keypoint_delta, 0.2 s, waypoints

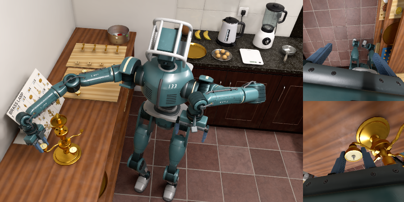R -526 1244 941, 28 96 -8, 28 -1 96, 40. L 213 964 815, 0 100 0, -93 0 36, 110. Base. Camera 1407, 3 68 73, 100 -4 0

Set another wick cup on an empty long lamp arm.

R500501500503499509497500491 L500500500 B500500500
